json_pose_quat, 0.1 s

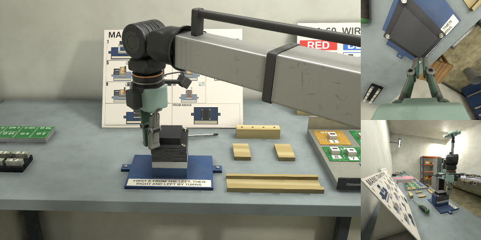R 682 -486 104, 0 0 -100, -65 76 0, 8. Base. Camera 566 285 505, 6 -91 -41, -100 -6 -2
{"arm": {"position": [0.682, -0.486, 0.104], "rotation": [0.001, 0.344, -0.939, -0.001], "gripper": 0.008}, "base": [0.000, 0.000, 0.000]}

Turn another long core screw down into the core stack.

{"arm": {"position": [0.684, -0.492, 0.104], "rotation": [0.001, 0.020, -1.000, -0.001], "gripper": 0.000}}
